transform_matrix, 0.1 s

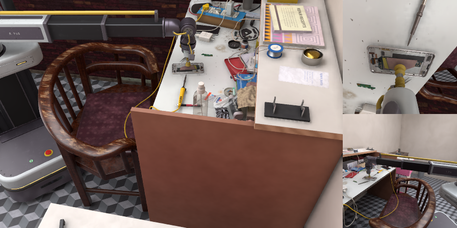R 572 748 21, 0 0 -100, -21 -98 0, 40. Camera 1586 43 950, -61 36 -71, 54 84 -4
matrix: 0.978 -0.211 -0.001 0.572 -0.211 -0.978 -0.002 0.748 0.000 0.002 -1.000 0.021; gripper: 0.040

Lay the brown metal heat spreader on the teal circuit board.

matrix: 0.978 -0.211 -0.001 0.566 -0.211 -0.978 -0.002 0.741 0.000 0.002 -1.000 0.067
